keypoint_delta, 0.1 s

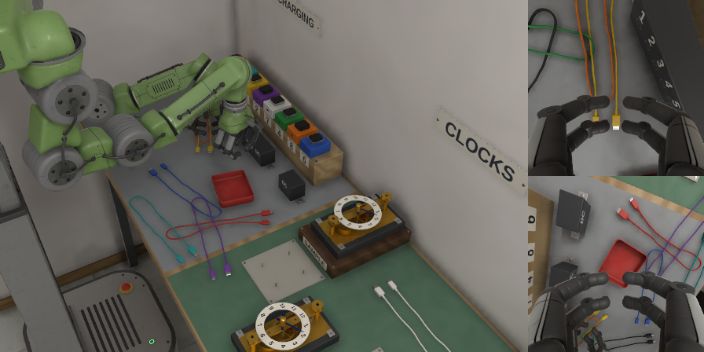R -78 1016 1206, 0 100 0, -65 0 -76, 16, tips 18 -16 131, 18 16 131, -18 16 130, -18 -16 131. L -178 1118 1428, -1 99 16, 100 0 4, 15, tips 18 16 130, 18 -16 131, -18 -16 131, -18 16 131. Base. Camera 1966, 0 68 74, 100 1 0

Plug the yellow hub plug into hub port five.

R500500500503500503497500497t500500500i500501500m500500500r500499500 L500505500504499501495499500t500500500i500499500m500499500r500501500 B500500500
